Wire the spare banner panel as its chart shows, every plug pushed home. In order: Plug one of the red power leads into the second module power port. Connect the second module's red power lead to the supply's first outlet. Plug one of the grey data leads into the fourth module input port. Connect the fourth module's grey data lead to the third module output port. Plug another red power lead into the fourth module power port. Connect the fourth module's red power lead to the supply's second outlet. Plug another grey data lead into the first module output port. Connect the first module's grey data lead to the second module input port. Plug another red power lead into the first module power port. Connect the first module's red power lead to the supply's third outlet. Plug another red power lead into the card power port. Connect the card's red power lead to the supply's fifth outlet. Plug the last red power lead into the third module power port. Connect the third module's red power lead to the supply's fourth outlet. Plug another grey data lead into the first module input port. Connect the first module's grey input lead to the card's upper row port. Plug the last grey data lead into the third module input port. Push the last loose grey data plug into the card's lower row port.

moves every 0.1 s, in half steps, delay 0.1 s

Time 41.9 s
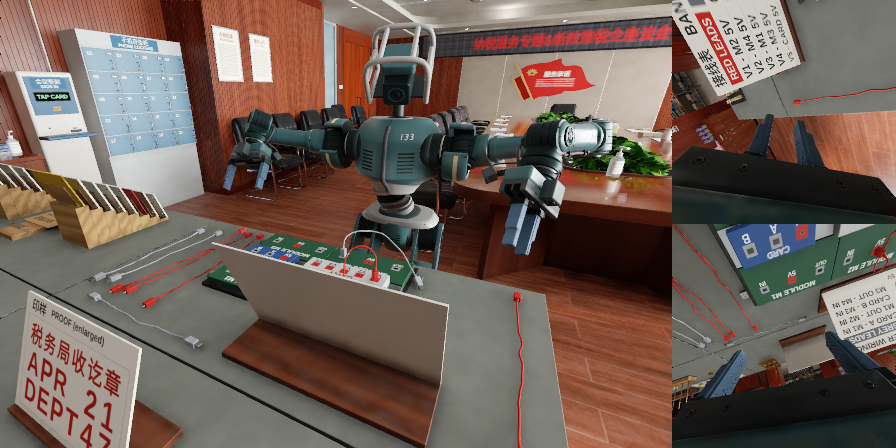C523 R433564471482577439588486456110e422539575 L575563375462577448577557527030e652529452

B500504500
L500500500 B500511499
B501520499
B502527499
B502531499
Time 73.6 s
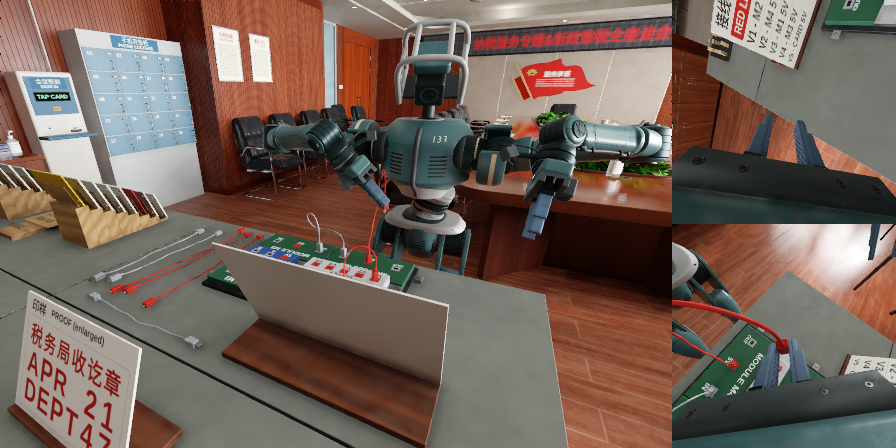C523 R525564438568573496521476405015e454534507 L590564389461577450526562574030e680532445

R446540498539524497500
R469568499523514499500
R485586502511506499500
R494598500
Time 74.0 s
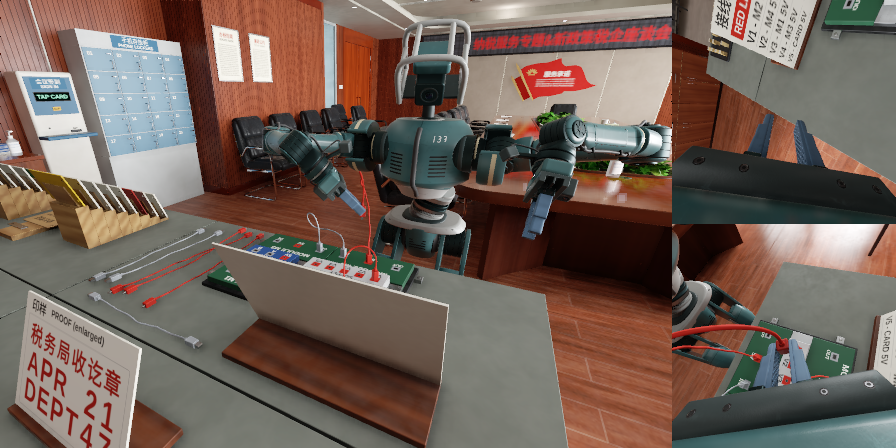C523 R515573438570571503506499400015e453540507 L590564389461577450526562574030e680532445

R498602499
R500602500e499538498
R501594502
R500580500
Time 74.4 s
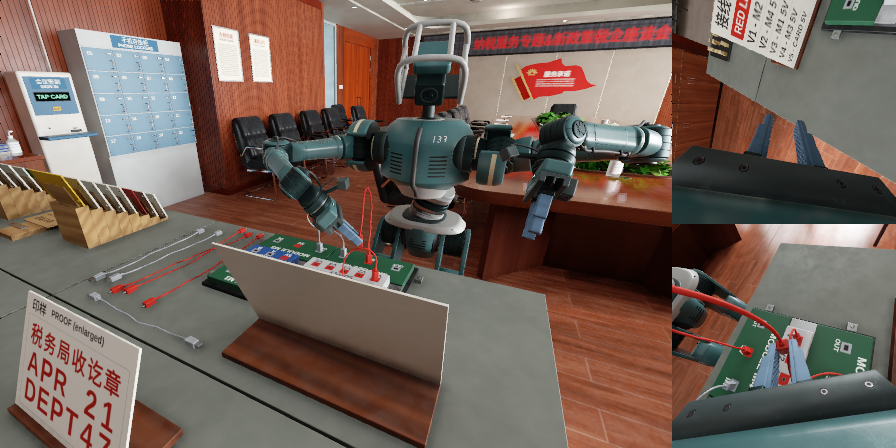C523 R514595438570571504506500400015e453549507 L590564389461577450526562574030e680532444

R500566500
R500546500
R502526501
R500510500
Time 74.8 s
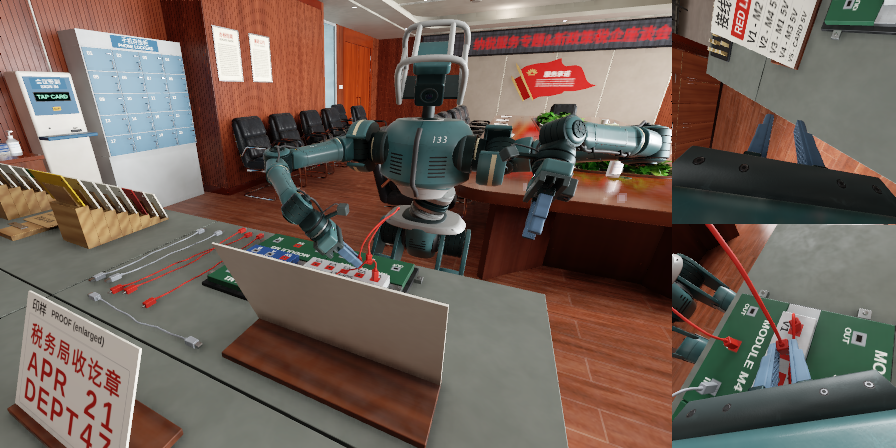C523 R514607438570571504506500400015e453554506 L590564389461577450526562574030e680532444

hold
hold
hold
hold
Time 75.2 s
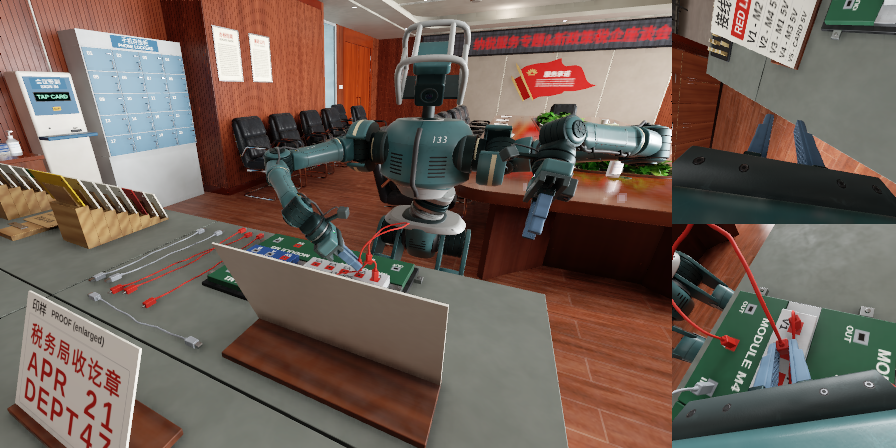C523 R514607438570571503506499400015e453554506 L590564389461577450526562574030e680532444

hold
hold
hold
R500502500499500502500
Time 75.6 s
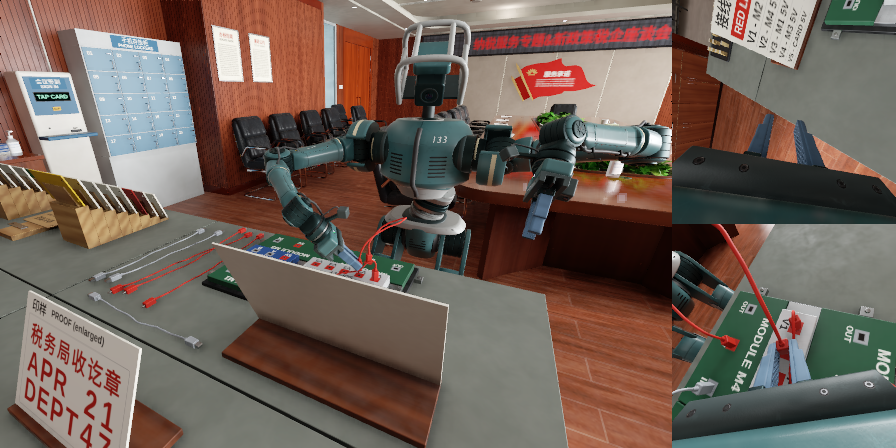C523 R514607438570571503505499400015e453554506 L590564389461577450526562574030e680532444

R502504501
R502508501499500504500
R502510501
R502510501
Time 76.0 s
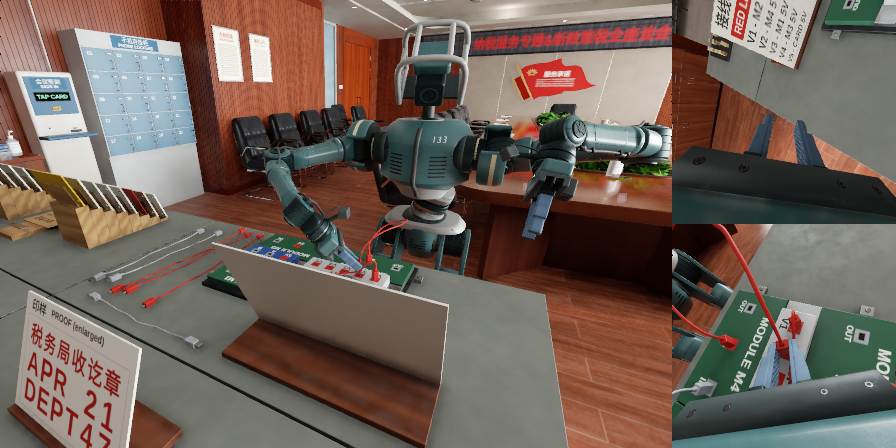C523 R514609438569573503505499400015e453554506 L590564389461577450526562574030e680532444

R500512500
R500512500
R500514500
R499516502
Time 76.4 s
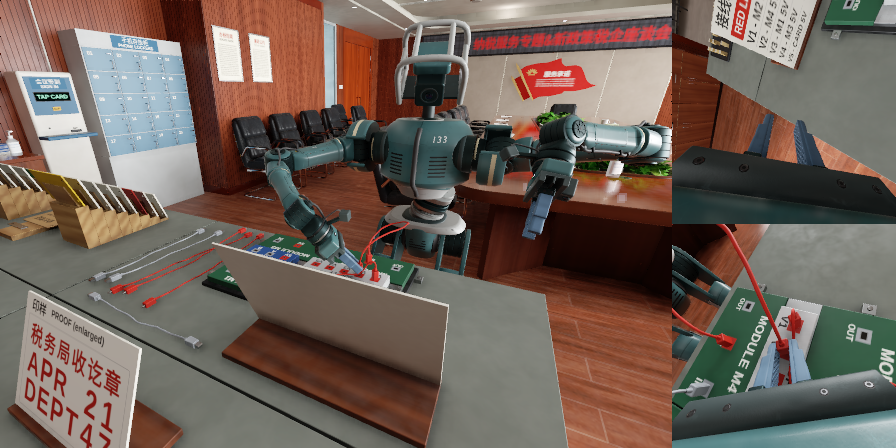C523 R514610438569572503506499400015e453555506 L590563389461577450526562574030e680532444

R500520500 L500502500
R500522500
R500524500
R500528500
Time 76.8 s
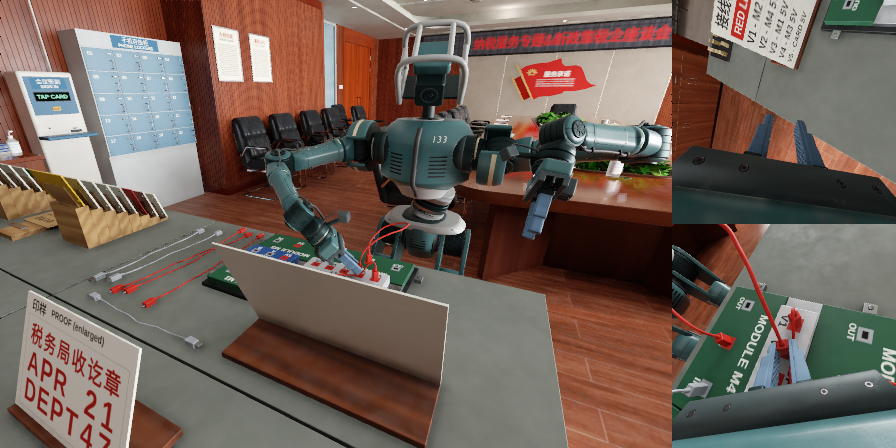C523 R514611438569572503506499400015e454556506 L590564390461577449526562574030e680532445

R500528500
R500528500
hold
hold
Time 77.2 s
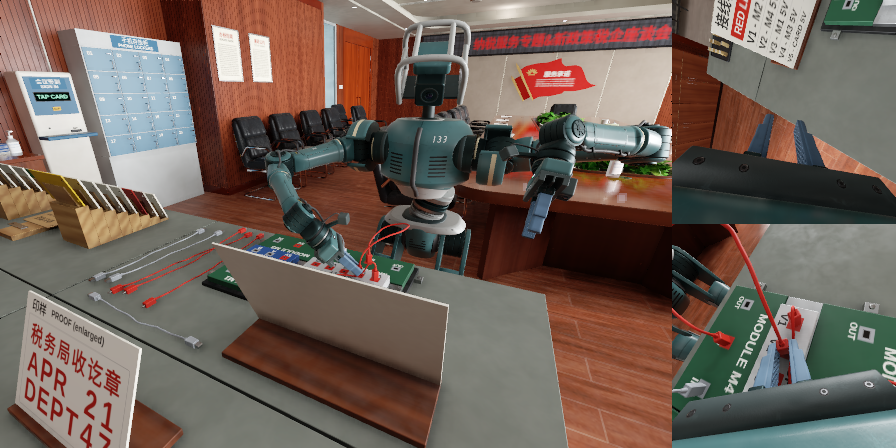C523 R514612438570571503506499400015e454556506 L590563390461577449526562574030e680532445

R500514500
R500504500501500504515
R500500500
hold
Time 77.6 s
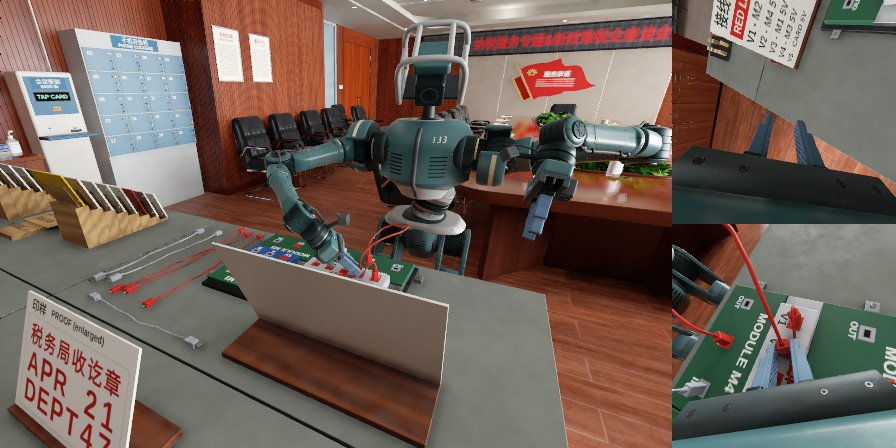C523 R514612438569572504506499400027e454556506 L590564389461577450526562574030e680532445

hold
hold
R494494500
R485484500
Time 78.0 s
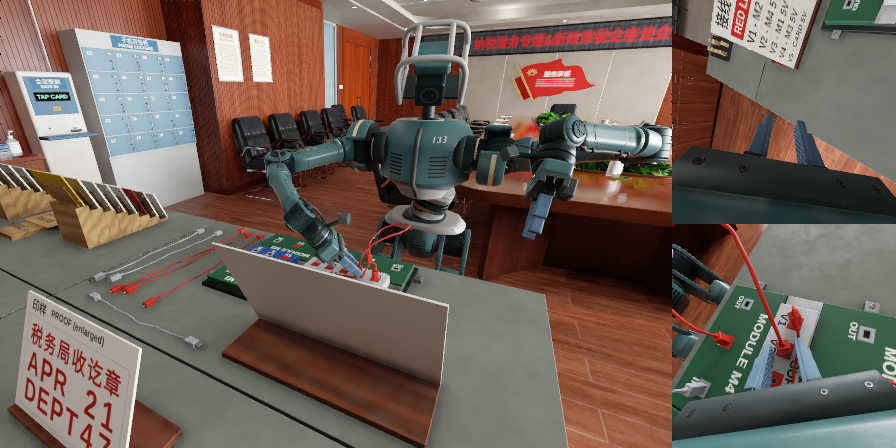C523 R514611438569572503506499400029e454556506 L590564389461577450526562574030e680532445

R473468498
R463454497
R451438498e491462510
R442426497e492460514 Le498496499
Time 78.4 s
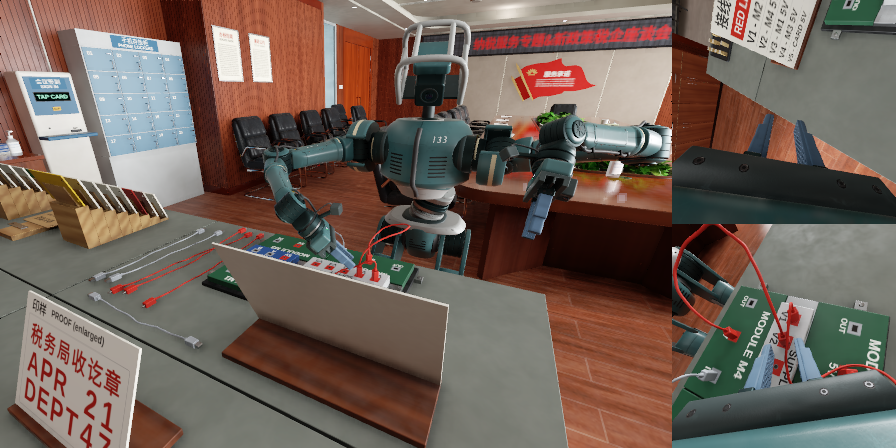C523 R507602438569572503506499400030e452551508 L590564389461577450526562574030e680533445

R440416497
R444410498
R452406498
R463400497
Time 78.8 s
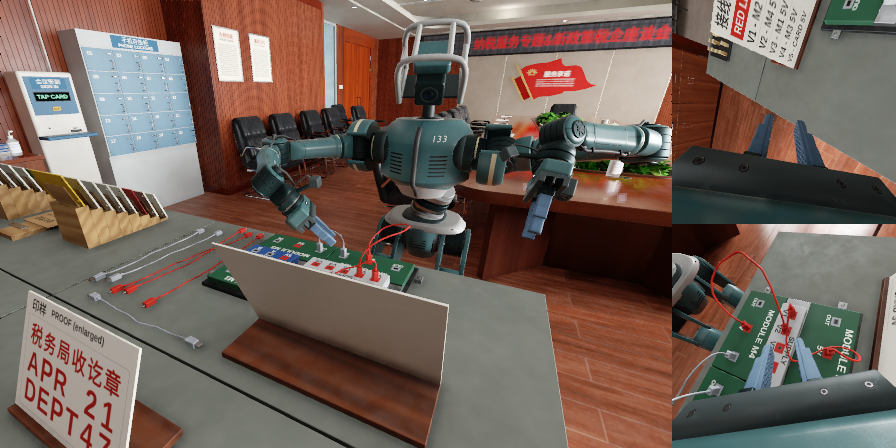C523 R495583437569572503506499400030e451543510 L590564389461577450526562574030e680532445

R475406499
R484420499
R490444499e506472494
R494462498e505476497
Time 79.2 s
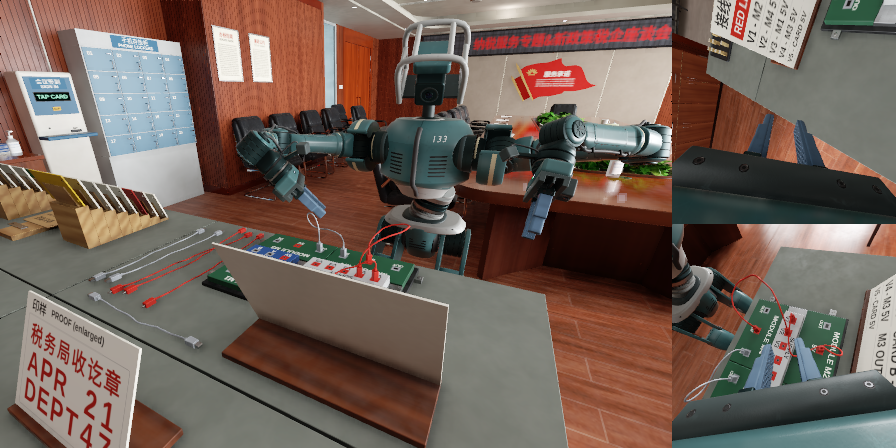C523 R491567437569572503506499400030e452536510 L590564389461577450526562574030e680532445

R498482499
hold
hold
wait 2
R500502500
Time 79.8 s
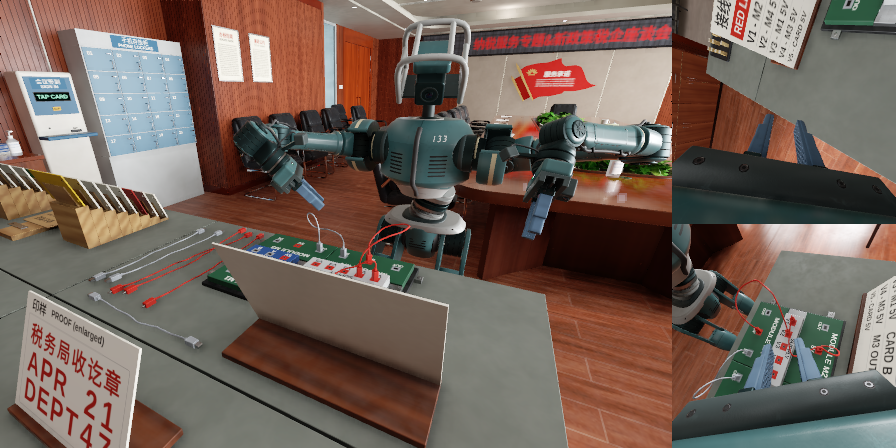C523 R490564437569572503506499400030e452535509 L590564389461577450526562574030e681532445

hold
hold
hold
B500499502
B498496506
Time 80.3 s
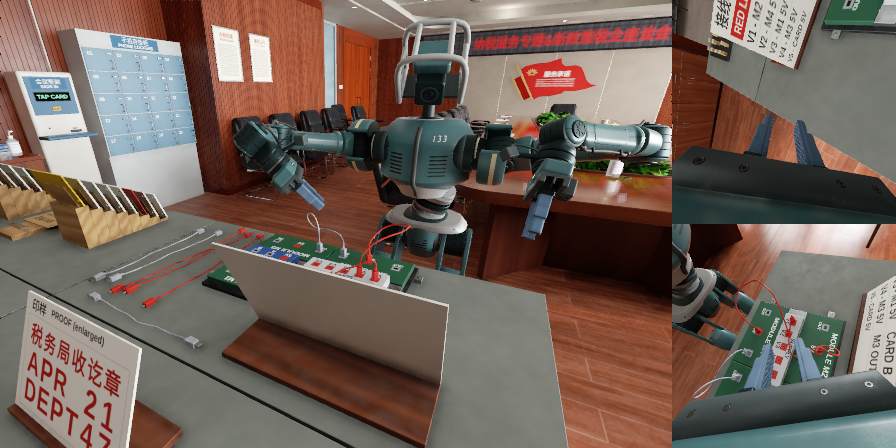C523 R491564437569572503506499400030e452535509 L590564389461577450525562574030e681532445

B496491513
B495487520
B494482528
B492478534
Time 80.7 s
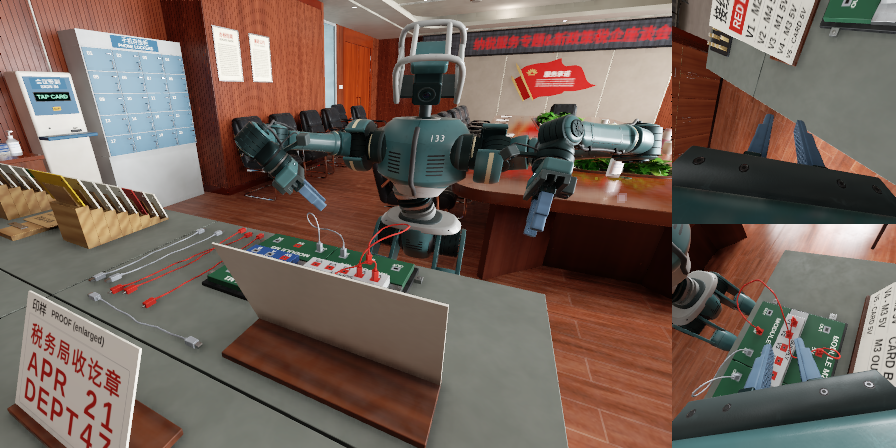C523 R492564436569572507511499401030e450535507 L594564394464577448521562576030e681532454

B490474541
B489472545
B488468550
B488466554
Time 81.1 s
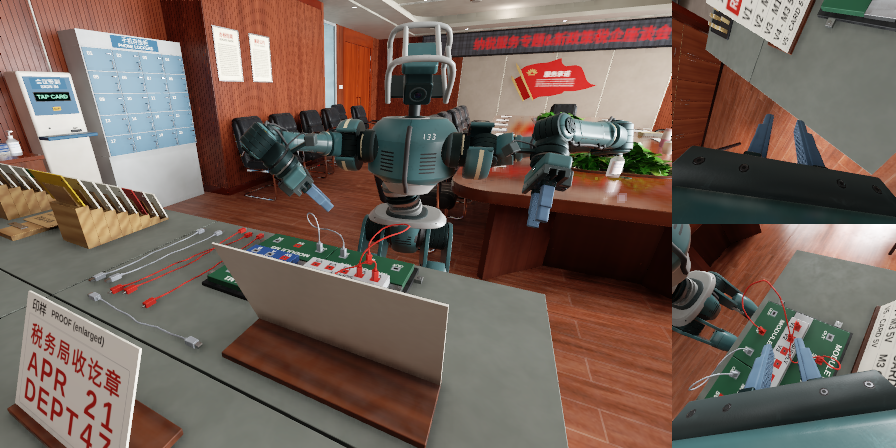C523 R497564435567572517526499403030e445535500 L604564409472577443510562578030e682532478

B487463558
R500500500 B487462560
B486460562
B486459564
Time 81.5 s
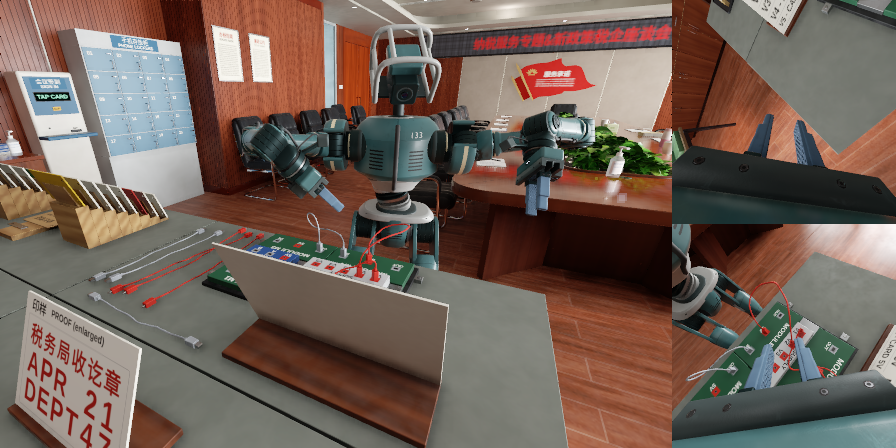C523 R502564435563572527541499409030e441535489 L612564425481577439498562579030e677532509

B486459563
B487461562
B487462560
B487463558
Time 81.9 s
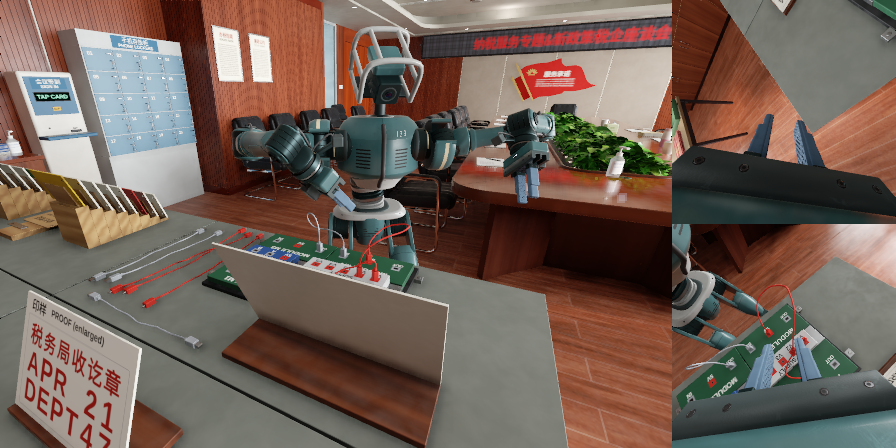C523 R509564435556572540558499419030e438535477 L618564448494577437482562577030e667532539

B487465555
B488468551
B489471546
B491474541
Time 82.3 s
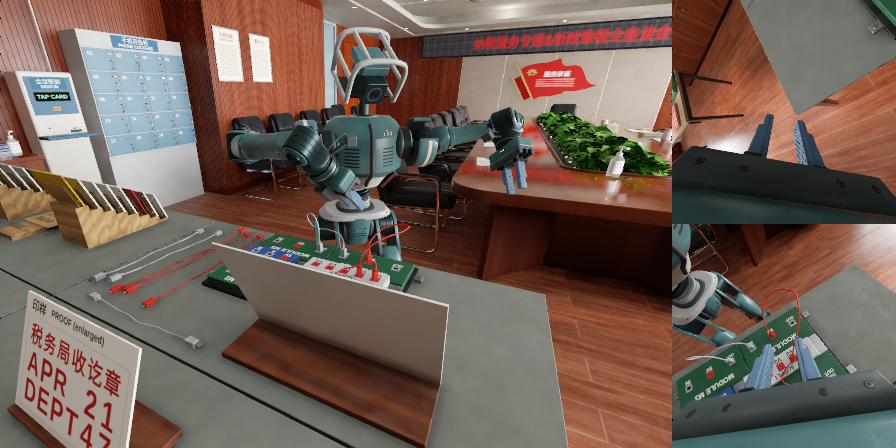C523 R513564436551572547568499427030e437535468 L620564463502577436472562574030e654532563

B492478535
B493482528
B495487521
B497491514
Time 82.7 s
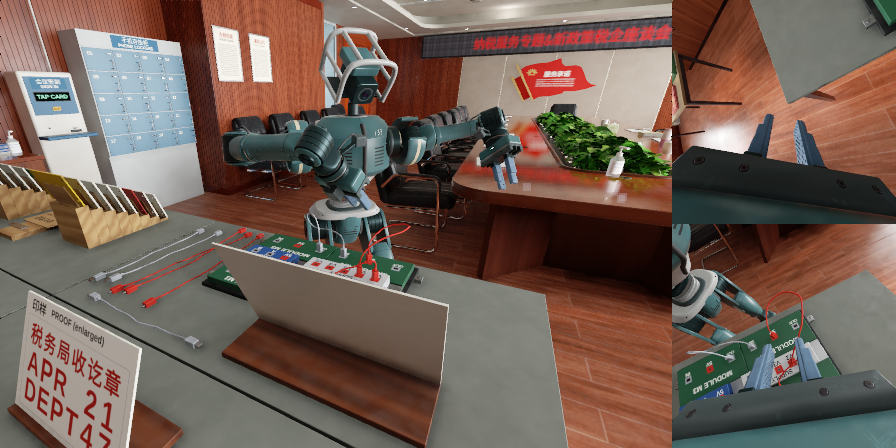C523 R515564437547572551574499433030e437535462 L620564473508577437466562571030e645532576

B498496507
hold
hold
hold
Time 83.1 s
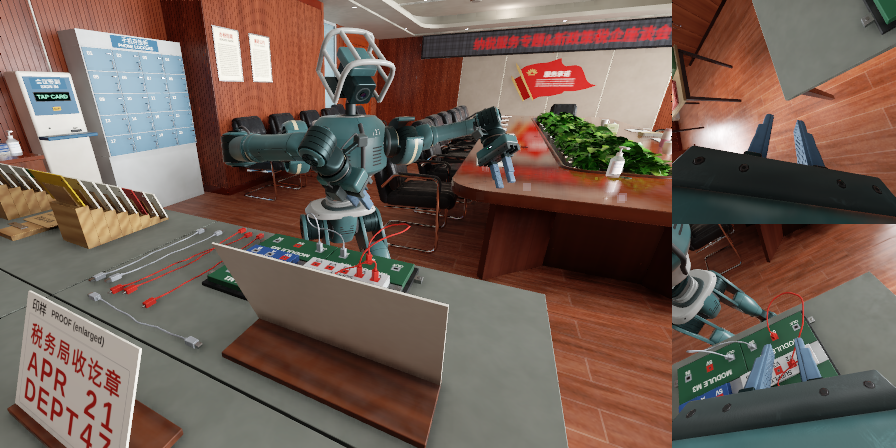C523 R516564438546572551575499434030e438535461 L620564475508577437465562571030e644532578

hold
hold
R493500496503508505503
R481500492505516510500
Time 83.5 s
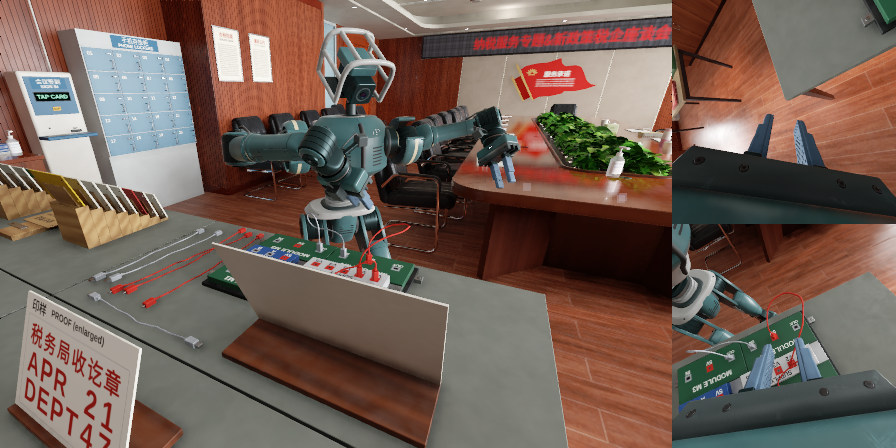C523 R516564437546573551574500433031e437535461 L620564475508577437465562571030e644532578

R465500485511528520500
R452502479515540527500
R442502472519552533500
R434502470521558535500
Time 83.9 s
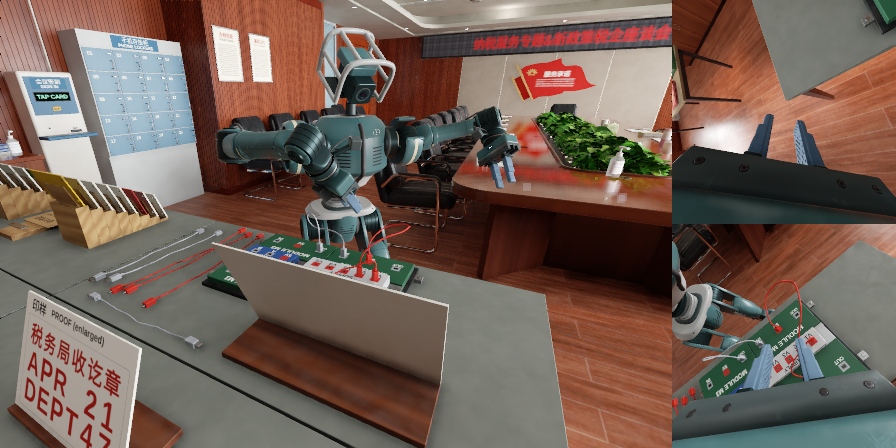C523 R505565432546577545546523414033e432533464 L620564475508577437465562571030e644532578

R432502469523560536500
R433500471521562534500
R434502470521562534500e471482520
R433502471522562532500e476480518
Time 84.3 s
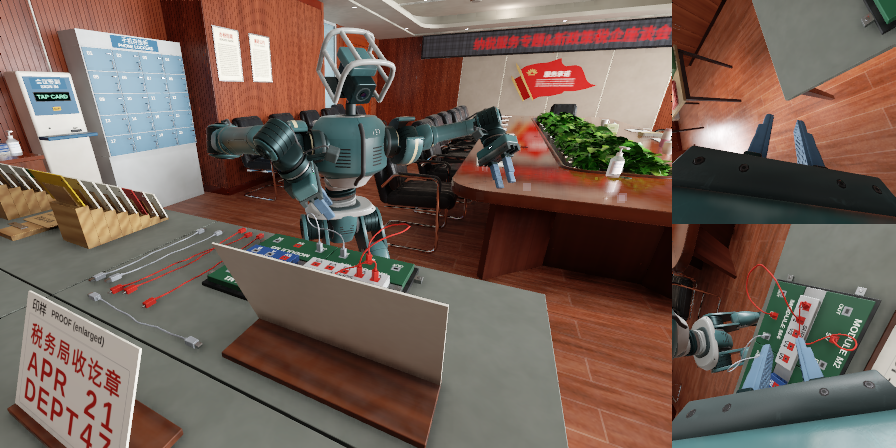C523 R492565427545581538503541409033e425530467 L620564475508577437465562571030e644532578

R434500470520564529500
R432500469520566529500
R432500469521566527500
R432502469522566525500
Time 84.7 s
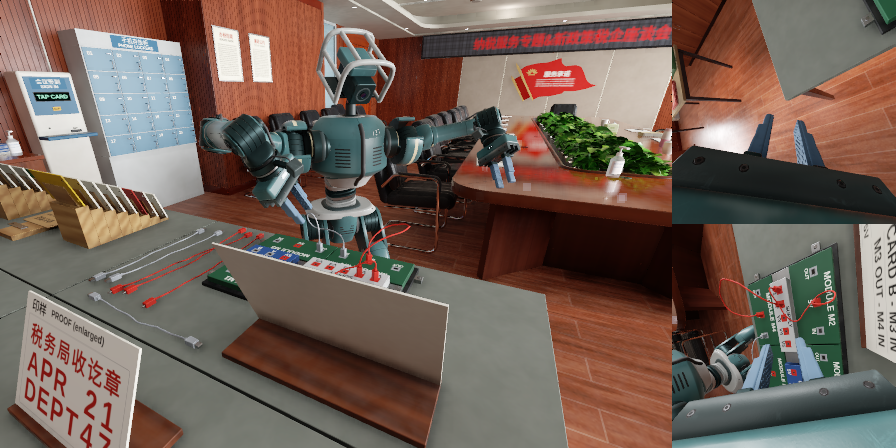C523 R477565419544585528449550430033e420527470 L620564475508577437465562571030e644532578

R432502469520568525500
R433502471518568522500
R435502472519568520500
R434504470519570518500
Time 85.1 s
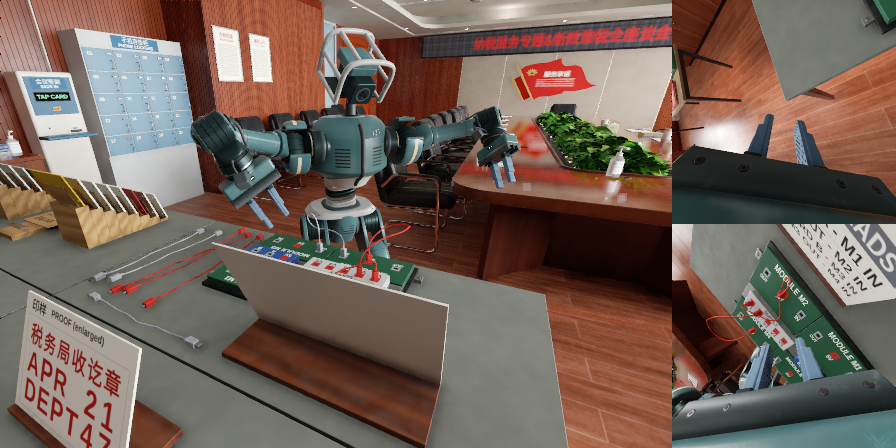C523 R464566414543588520419547465033e417527473 L620564475508577437465562571030e644532578

R434508470519570518500e491492510
R436514470518568516500e494492506
R438520471517570513500
R438526471517572512500
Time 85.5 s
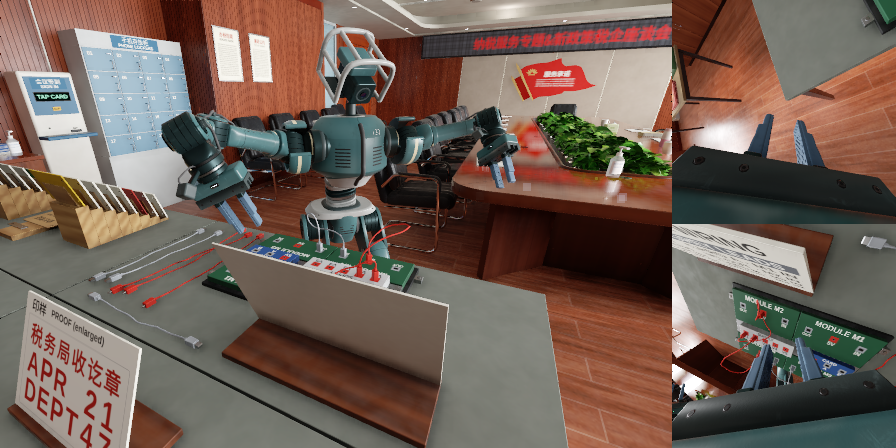C523 R451568407541591511409539516033e415526475 L620564475508577437465562571030e644532578

R441532474515570511500
R445538475516570509500
R451544475517572507500
R453550475515572505500
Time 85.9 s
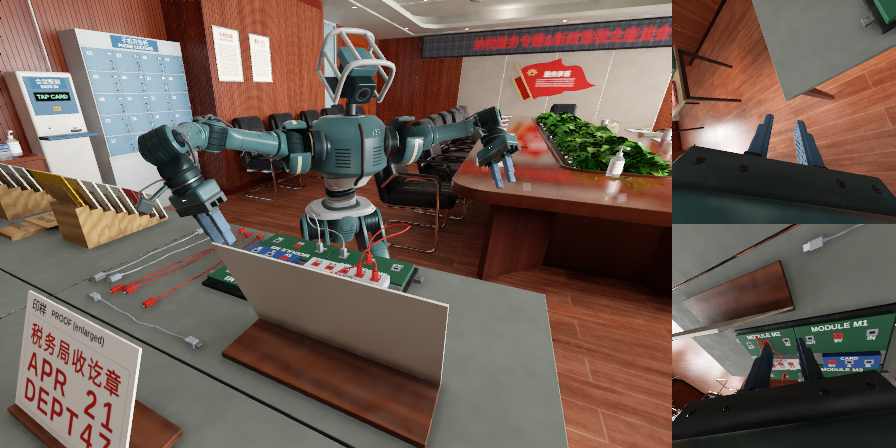C523 R439576402538592502428528564033e413529476 L620564475508577437465562571030e644532578

R456556478513572504500
R460556480514572502500
R462558480515572500500
R464560481513574498500e484534504
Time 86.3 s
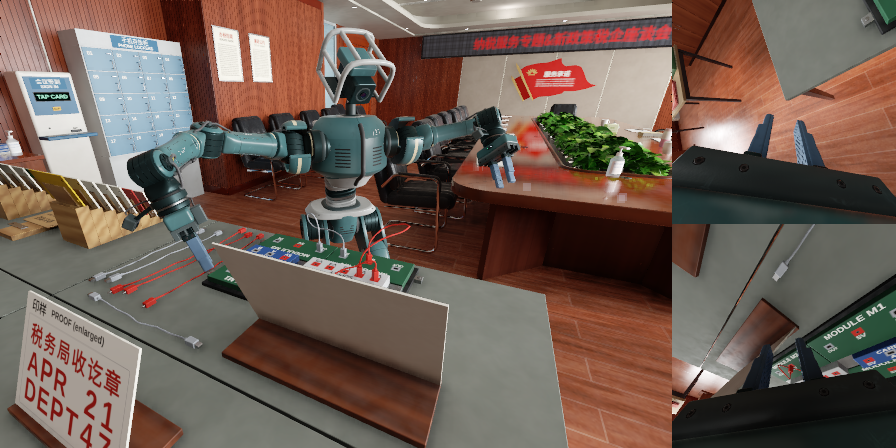C523 R431588397536593492471519594033e410533476 L620564475508577437465562571030e644532578

R468562482512572495500
R467564484512572495500
R469564484512574493500
R471564485511572493500
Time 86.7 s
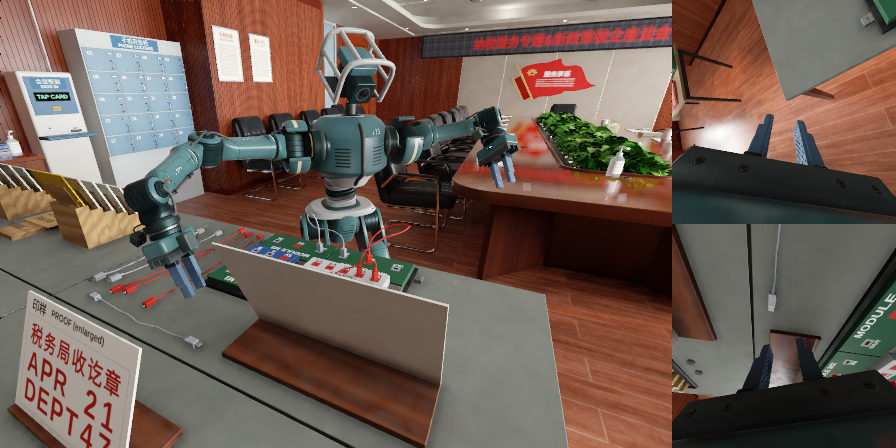C523 R424601394533593483523510597033e408539477 L620564475508577437465562571030e644532578

R475558486509566492500
R479552487509558492500
R482538490506544494500
R489524495503528497500
